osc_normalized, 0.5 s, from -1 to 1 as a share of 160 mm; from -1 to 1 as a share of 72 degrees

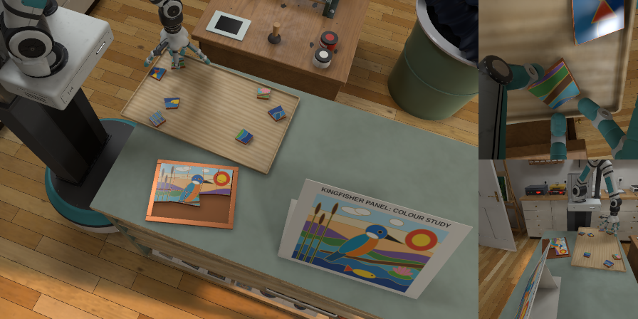R 345 301 35, 0 -1 -100, -43 90 0, 50, tips 0 -37 147, 112 -36 129, 18 25 147, -18 25 147, -112 -36 129. Base. Camera 842 -515 1113, -11 42 -90, 94 34 4

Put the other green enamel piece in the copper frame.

[0.000, 0.002, -0.031, 0.000, 0.000, 0.000, 0.53, 0.000, 0.068, 0.004, 0.000, 0.000, 0.000, -0.017, -0.030, 0.007, 0.022, -0.029, 0.007, 0.000, 0.000, 0.000, 0.000, 0.000, 0.000]
